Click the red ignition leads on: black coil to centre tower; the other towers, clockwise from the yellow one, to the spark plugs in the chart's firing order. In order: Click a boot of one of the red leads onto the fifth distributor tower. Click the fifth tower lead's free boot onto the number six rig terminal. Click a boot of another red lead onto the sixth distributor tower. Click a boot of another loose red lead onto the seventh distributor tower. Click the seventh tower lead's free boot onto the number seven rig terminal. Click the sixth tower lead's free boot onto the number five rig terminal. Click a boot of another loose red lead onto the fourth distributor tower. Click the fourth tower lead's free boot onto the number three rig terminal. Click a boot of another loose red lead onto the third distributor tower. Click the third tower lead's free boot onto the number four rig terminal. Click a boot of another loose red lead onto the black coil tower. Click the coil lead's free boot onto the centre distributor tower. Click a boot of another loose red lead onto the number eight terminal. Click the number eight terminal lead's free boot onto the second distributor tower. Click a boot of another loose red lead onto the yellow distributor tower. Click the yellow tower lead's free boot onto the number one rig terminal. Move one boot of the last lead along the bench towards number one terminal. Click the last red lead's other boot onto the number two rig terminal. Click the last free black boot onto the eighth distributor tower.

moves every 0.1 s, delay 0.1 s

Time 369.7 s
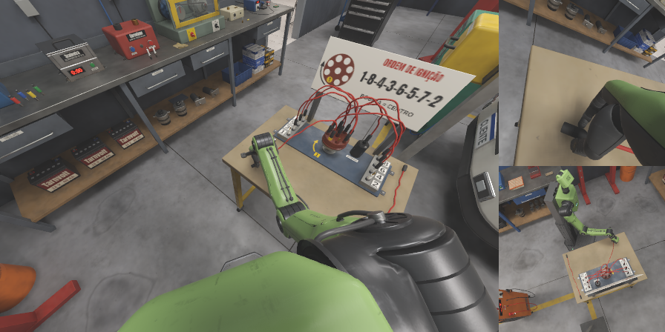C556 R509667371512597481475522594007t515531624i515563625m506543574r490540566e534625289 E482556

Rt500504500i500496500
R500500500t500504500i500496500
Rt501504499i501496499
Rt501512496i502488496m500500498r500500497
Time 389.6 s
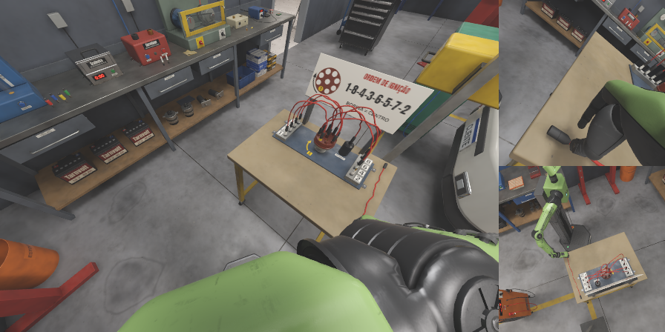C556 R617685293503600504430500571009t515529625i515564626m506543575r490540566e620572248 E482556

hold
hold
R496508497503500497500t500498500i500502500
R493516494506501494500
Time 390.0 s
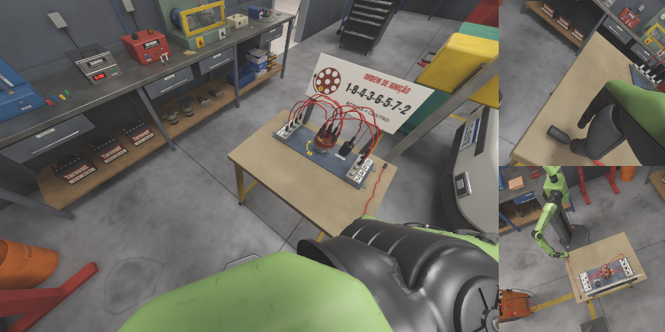C556 R617685293504600504430500571009t515529625i515564626m506543575r490540566e621572248 E482556

R493518494507501493500
R496516496507500493500
R498513498505500494500
R499510500504500496500
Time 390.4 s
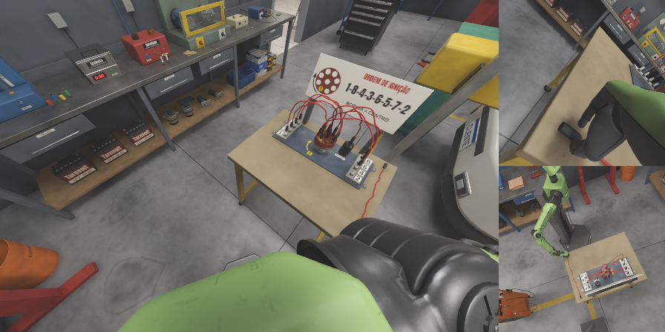C556 R615692292514598513430500571012t515527625i515566626m506543575r490540566e617579241 E482556

R499505500502500498500
hold
hold
Rt500505500i500495500
R500500500t500506500i500494500
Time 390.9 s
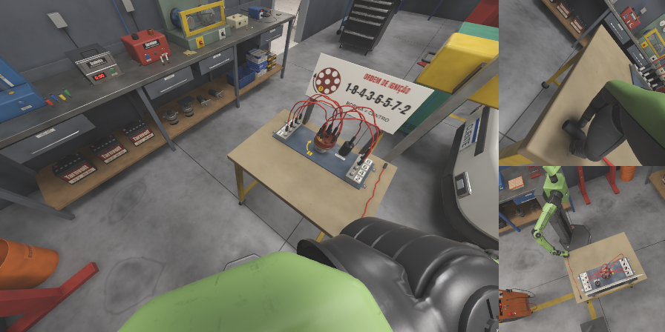C556 R615694291516597516430500571012t515527625i515566626m506543575r490540566e616582238 E482556

Rt500506500i500494500
Rt500505500i501494500
Rt500501499i500497499
Rt501509497i502490496m500500498r500500498
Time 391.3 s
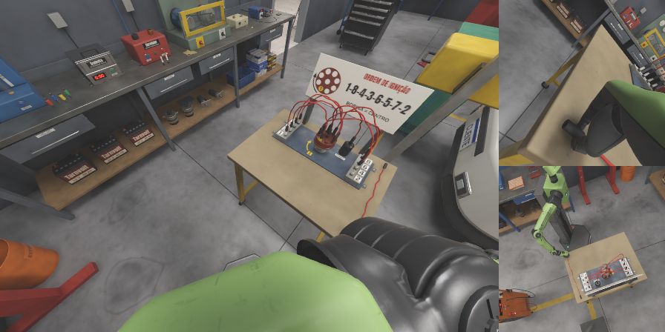C556 R615694291516597516430500572004t515532625i515560626m506543575r490540566e616582238 E482556

Rt502518494i503482493m500500497r500500497
Rt503524491i504479491m500500497r500500497
Rm500500497r500500497
Rt502523491i503479491m500500497r500500497
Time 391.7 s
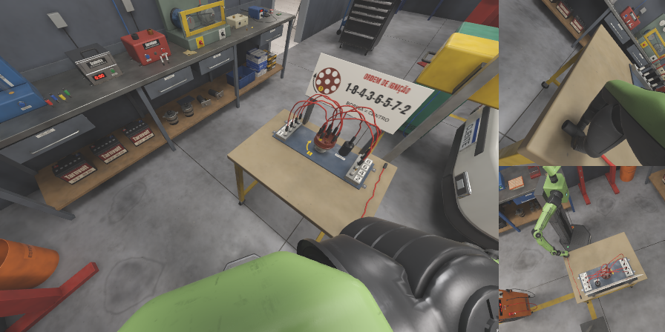C556 R615694291516597516430500572002t515534624i517558625m506544572r490540564e615582238 E482556

Rm500500497r500500497
Rt504522492m500500497r500500497
hold
Rt505522492m500500497r500501497
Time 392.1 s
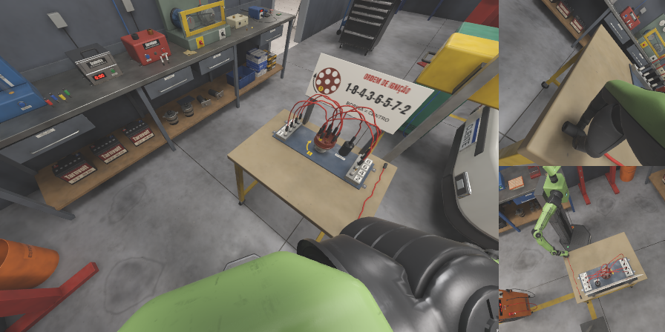C556 R615694291516597516430500572001t513534624i517558625m506544569r490540560e616582238 E482556

R497498501499501501500
R490493505497503505500m500500497
R482488508495505508500m500500497r500501499
R475487510493506509500
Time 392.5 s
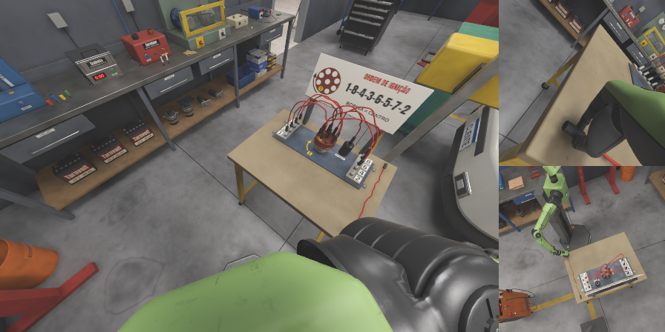C556 R613693292514598514432499573002t514534624i516558625m506544565r490541557e616581239 E482556

R469489511493508509500
R463491513495510507500t505522491m500501499r499501499
R460493516497512505500
R460495522499515504500
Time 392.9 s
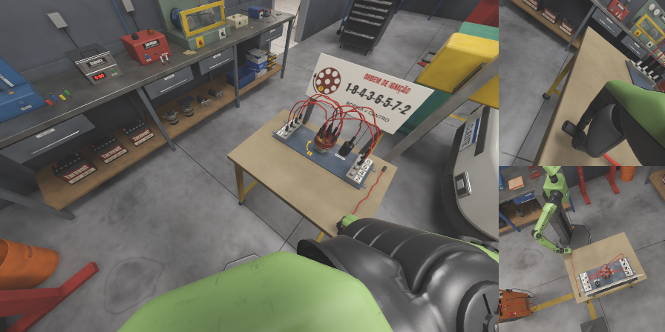C556 R600689296503600504441498580002t515534624i516558625m507544563r490542556e618577243 E482556

R462496527501518504500
R465497529503519503500
R468499529504518503500
R469500529504518503500
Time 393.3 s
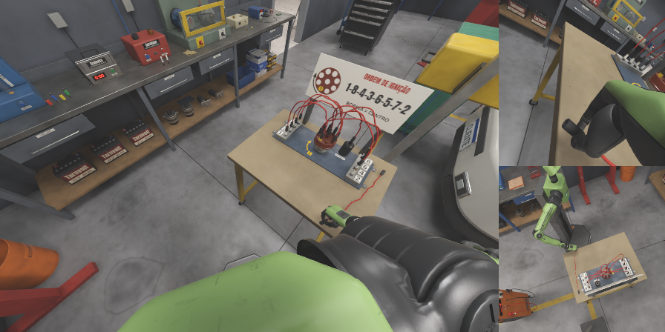C556 R584687307498600504462495592002t516534624i516558625m507545563r489543556e615584240 E482556

R469500530503518504500
R467500532503519505500
R466500534502518505500
R465500536501517505500
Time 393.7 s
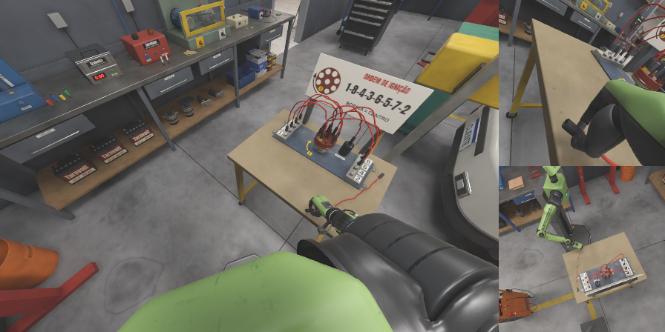C556 R571687320495599510488489599002t516534624i516558625m507545563r489543556e604601236 E482556

R464500538499516504500
R465501539498514504500
R466500541497512503500
R468500542495510502500
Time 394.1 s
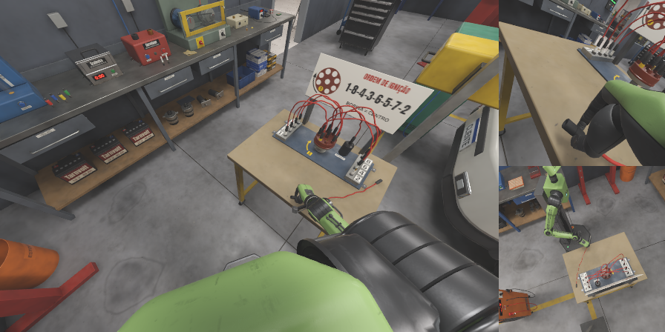C556 R556687335491599511512490599002t516534624i516558625m507545563r489543556e586619241 E482556

R468500543494508502500
R469501542493507502500
R469501542492505502500
R469501542491504502500
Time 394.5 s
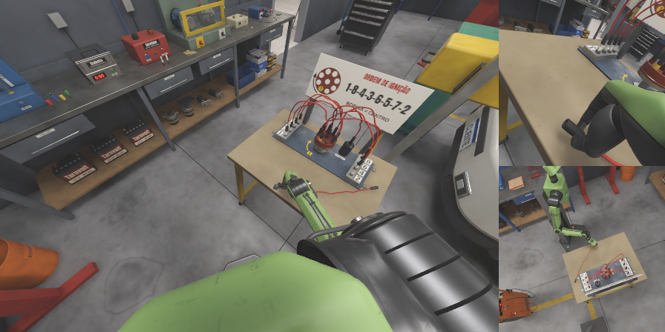C556 R543688353488599504525499597002t516534624i516558625m507545563r489543556e566629257 E482556

R468502543491503503500
R469504542491503503500
R470505540492502503500
R473506537493501503500
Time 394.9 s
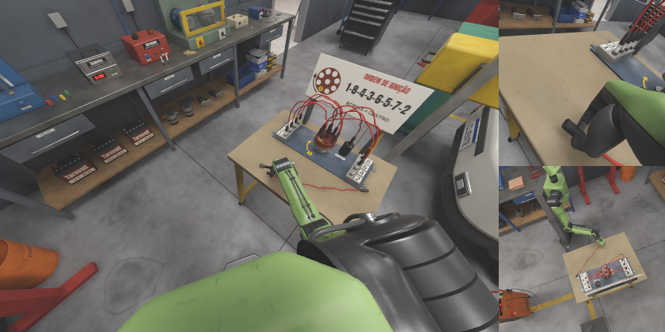C556 R530689370485598491530513595002t516534624i516558625m507545563r489543556e549628280 E482556

R477506532495500502500
R481507525496500502500
R486506519497500502500t502521492i504478491
R489505514498500501500
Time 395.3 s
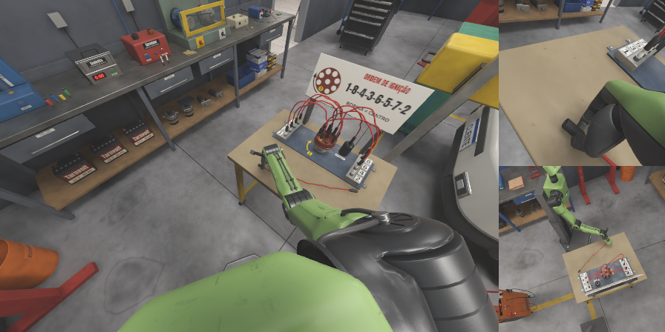C556 R519691383481597483530522593002t517534624i516558625m507545563r489543556e538620299 E482556

R493503509499500501500
R497501504499500500500
hold
R500500500
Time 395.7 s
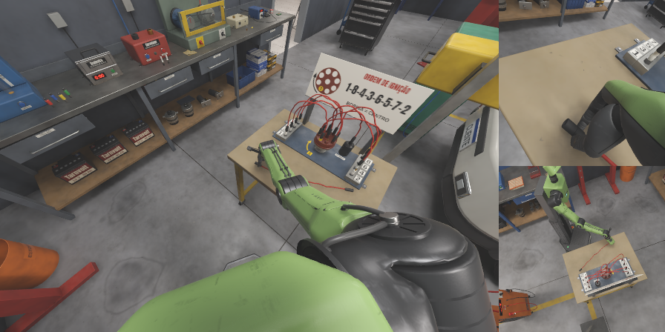C556 R516693387480596480529525592002t516534624i516558625m507545563r489543556e534614306 E482556

hold
hold
hold
Rt501520493
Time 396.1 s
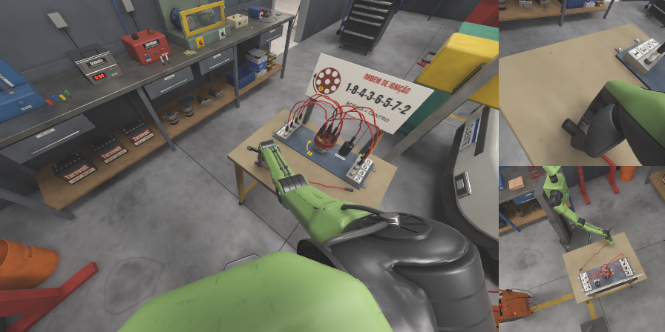C556 R516693388480596480529525592002t516534624i516558625m507545563r489543556e534614307 E482556

Rt501510497i502489496
R499500500500500500500t500499500i500501500
Rt500499500i499502500
Rt500498500i499503500
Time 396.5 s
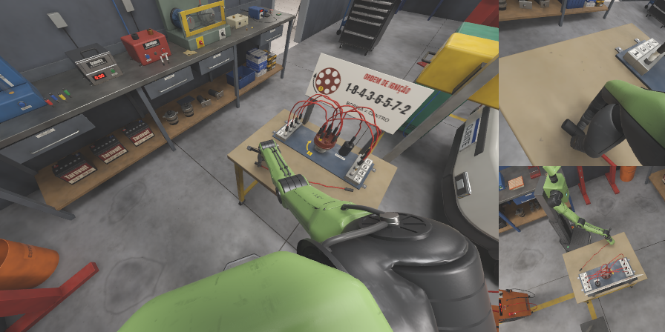C556 R516693388480596480529525592004t516533624i516559626m507545563r489543556e534614307 E482556

Rt500497500i500503500
R500498500
R501490500497500499500t500499500i500502500m500499503r500499503
R505482499495501498500t499500500m500499504r500499505
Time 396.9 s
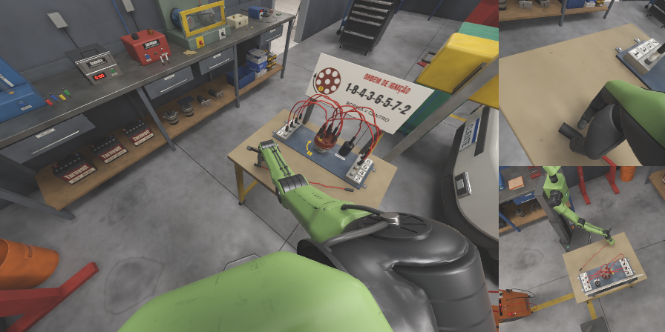C556 R516693388480596480529525592009t516530624i516563626m507545563r489543556e534614307 E482556

R513479496496501497500t499500500m500497506r501499505
R522483490496501495500m500500507r501499506
R528485485497501495500m500500505r500499505
R529485482498501495500r500499504
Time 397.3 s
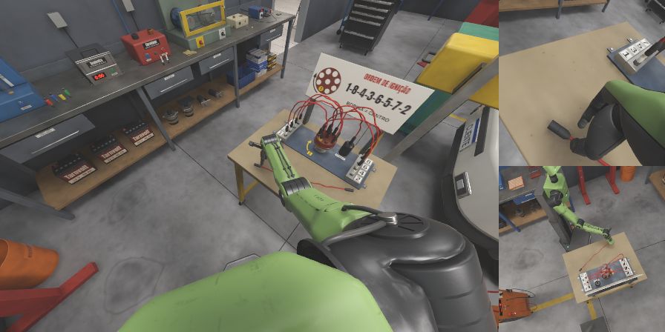C556 R521685385484595475531529590008t516530624i515564626m507542569r490541562e537616304 E482556

R529485479499501494500m500500502
R528483477499500494500m500500502
R527481473499500494500
R526480470499499493500m499501502
